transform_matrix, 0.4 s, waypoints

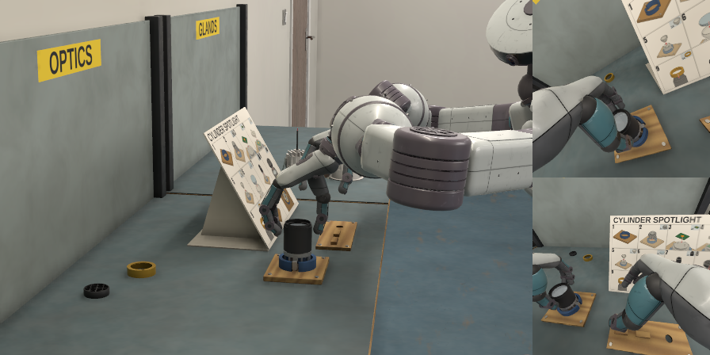R 623 52 144, 0 54 -84, 100 1 1, 48, tips 21 11 153, 21 104 155, 8 55 93. L 625 253 100, 0 -1 -100, -96 -29 1, 65, tips 21 -15 153, 33 -100 155, 9 -101 154. Base. Camera 149 1928 600, 30 -93 -22, -95 -31 1
right matrix: -0.008 1.000 0.003 0.623 0.839 0.005 0.544 0.052 0.544 0.007 -0.839 0.144; gripper: 0.048; thumb: 0.021 0.011 0.153; index: 0.021 0.104 0.155; middle: 0.008 0.055 0.093
left matrix: 0.287 -0.958 -0.002 0.625 -0.958 -0.287 -0.011 0.253 0.010 0.005 -1.000 0.100; gripper: 0.065; thumb: 0.021 -0.015 0.153; index: 0.033 -0.100 0.155; middle: 0.009 -0.101 0.154
base: 0.000 0.000 0.000

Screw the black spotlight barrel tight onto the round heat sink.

right matrix: -0.008 1.000 0.003 0.624 0.839 0.005 0.545 0.052 0.544 0.007 -0.839 0.143
left matrix: 0.753 -0.658 0.002 0.626 -0.658 -0.753 0.002 0.253 0.000 -0.003 -1.000 0.100; gripper: 0.055; thumb: 0.021 -0.020 0.153; index: 0.033 -0.095 0.155; middle: 0.009 -0.096 0.154
